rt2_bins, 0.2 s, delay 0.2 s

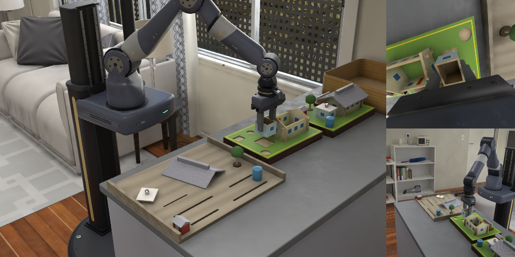R 560 199 95, 0 0 -100, -18 -98 0, 47. Base. Camera 1328 -1075 822, -59 68 -44, 76 64 -3

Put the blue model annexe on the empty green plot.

0 128 128 126 128 128 128 172 128 128 128
